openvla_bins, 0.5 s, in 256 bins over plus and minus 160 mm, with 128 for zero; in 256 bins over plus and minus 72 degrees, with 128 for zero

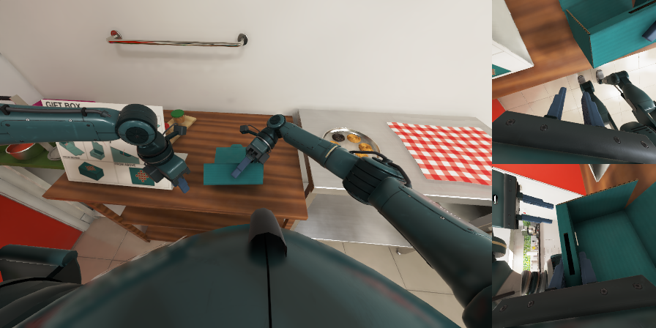R -32 32 534, -66 75 -9, 0 13 99, 21. L -186 60 478, 8 64 76, 82 40 -42, 30. Base. Head 5 50. Camera 1358, 0 -64 -77

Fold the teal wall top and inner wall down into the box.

128 174 142 190 129 129 41 128 129 128 128 128 128 69 128 128 128 128 128
